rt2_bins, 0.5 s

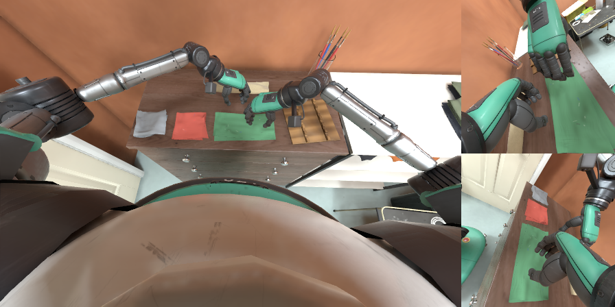R 390 -60 248, 0 -2 -100, 23 97 -2, 38, tips 15 21 124, 21 74 125, 4 74 125, -12 74 122, -27 75 109. L 480 28 248, 0 -3 -100, -31 95 -3, 38, tips 15 -20 124, 21 -73 125, 4 -73 125, -13 -74 122, -27 -76 110. Base. Head 6 66. Camera 72 6 719, 38 4 -93, 10 -100 0

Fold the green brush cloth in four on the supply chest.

0 127 150 111 125 128 166 155 128 128 128 128 128 128 128 128 128 128 128 128 128 128 128 127 101 110 126 127 96 154 128 128 128 128 128 128 128 128 128 128 128 128 128 128 128 128 128 128 128 128
